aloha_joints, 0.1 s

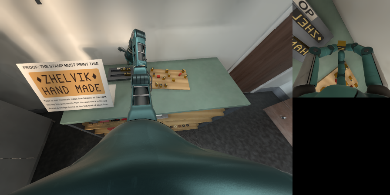R joints 2 62 54 30 -108 65, 726 13 82, 46 -11 -88, 37 -88 31, 13, tips 0 -18 152, 17 10 152, -5 3 146. Torso joints 501. Base. Camera 97 -7 599, 50 -5 -86, -11 -99 0
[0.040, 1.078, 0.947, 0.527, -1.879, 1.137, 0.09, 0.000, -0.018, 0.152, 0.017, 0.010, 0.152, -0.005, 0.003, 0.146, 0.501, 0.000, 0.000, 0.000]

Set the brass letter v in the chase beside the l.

[0.019, 1.068, 0.961, 0.464, -1.914, 0.841, 0.00, 0.000, -0.009, 0.148, 0.004, 0.003, 0.145, -0.005, 0.003, 0.146, 0.501, 0.000, 0.000, 0.000]
